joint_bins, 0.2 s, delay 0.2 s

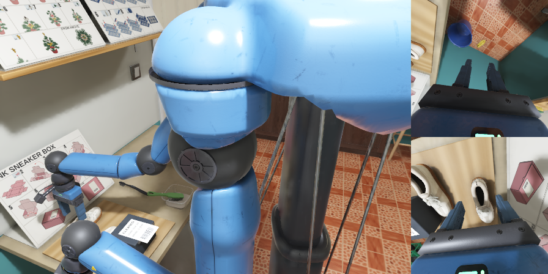R joints 1 30 64 0 -94 111, 612 -227 96, 0 0 -100, 93 -37 0, 71. L joints -17 -8 123 -5 -97 15, 426 131 150, 31 0 -95, 1 100 0, 36. Torso joints 765. Base. Camera 64 540 807, 7 -89 -46, -100 -6 -3

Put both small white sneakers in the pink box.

128 129 118 128 137 128 191 128 128 128 128 128 128 97 128 128 128 128
